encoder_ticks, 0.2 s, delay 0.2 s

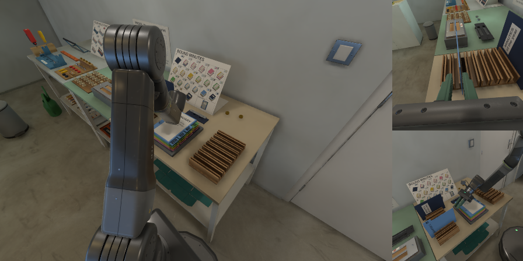R joints 52 48 95 -85 -49 -134, 564 -387 937, 87 11 -48, 10 -99 -5, 18. Torso joints 419. Base. Head -44 45. Camera -111 -59 1462, 50 -49 -71, -70 -72 0
2643,2591,3132,1084,1489,522,18,419,0,0,2048,1544,2561

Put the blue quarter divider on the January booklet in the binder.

2647,2608,3118,1065,1491,518,18,419,0,0,2048,1545,2561
